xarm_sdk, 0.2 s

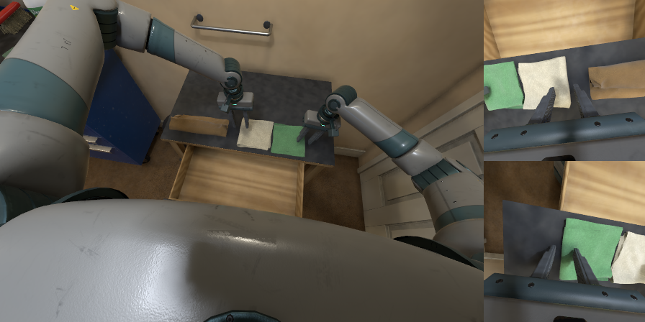R 569 -206 783, 0 13 -99, 1 99 13, 43. L 582 86 824, 0 -13 -99, 0 99 -13, 45. Base. Camera 116 8 1474, 41 6 -91, 15 -99 0
right.set_servo_cartesian([569.0, -206.1, 782.8, 172.8, 0.0, 179.6])
right.set_gripper_position(285)
left.set_servo_cartesian([581.6, 85.6, 823.8, -172.7, 0.2, 179.9])
left.set_gripper_position(299)
base.move(0.0, 0.0, 0.0)

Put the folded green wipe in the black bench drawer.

right.set_servo_cartesian([569.7, -205.4, 781.5, 172.8, 0.0, 179.6])
left.set_servo_cartesian([581.5, 85.6, 823.8, -172.7, 0.2, 179.9])
